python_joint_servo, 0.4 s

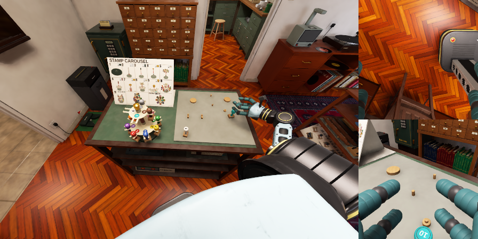R joints -15 19 56 92 92 -67 17, 412 -547 135, 94 20 -26, 21 -98 0, 36, tips 19 -26 131, 19 26 131, -19 26 131, -19 -26 131. L joints 37 129 -21 113 -53 97 -85, 292 449 399, 0 0 -100, 0 -100 0, 112, tips 19 66 131, 19 -66 131, -19 -66 131, -19 66 131. Torso joints 749. Base. Head -26 52. Camera 118 -33 621, 55 -27 -79, -44 -90 0
right.servo_j([-0.255, 0.328, 0.981, 1.613, 1.614, -1.176, 0.295])
right.gripper.move(0.036)
right.move_thumb(0.019, -0.026, 0.131)
right.move_index(0.019, 0.026, 0.131)
right.move_middle(-0.019, 0.026, 0.131)
right.move_ring(-0.019, -0.026, 0.131)
left.servo_j([0.647, 2.259, -0.363, 1.970, -0.923, 1.695, -1.480])
left.gripper.move(0.112)
left.move_thumb(0.019, 0.066, 0.131)
left.move_index(0.019, -0.066, 0.131)
left.move_middle(-0.019, -0.066, 0.131)
left.move_ring(-0.019, 0.066, 0.131)
torso.move(0.749)
base.move(0.000, 0.000, 0.000)
head.move(-0.451, 0.916)

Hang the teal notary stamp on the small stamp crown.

right.servo_j([-0.249, 0.324, 0.986, 1.591, 1.611, -1.164, 0.276])
right.gripper.move(0.037)
right.move_index(0.019, 0.027, 0.131)
right.move_middle(-0.019, 0.027, 0.131)
right.move_ring(-0.019, -0.027, 0.131)
head.move(-0.450, 0.915)
